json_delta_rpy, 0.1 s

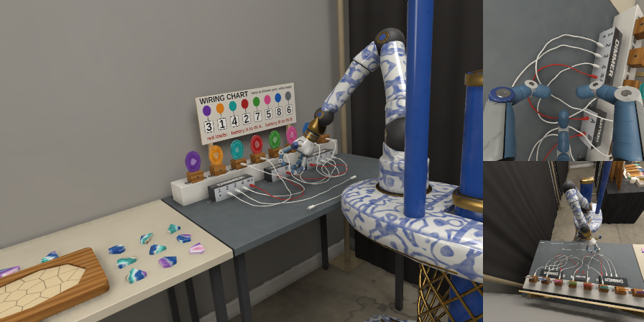R 485 99 940, 41 42 -81, 91 -26 32, 42, tips 0 -29 133, 25 14 132, -25 15 133. Base. Camera -491 943 1347, 81 -52 -26, -56 -82 -11

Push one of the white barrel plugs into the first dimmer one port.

{"arm": {"position": {"x": -26.8, "y": -6.9, "z": -3.1}, "rotation": {"roll": -0.3, "pitch": 0.3, "yaw": 6.3}}}
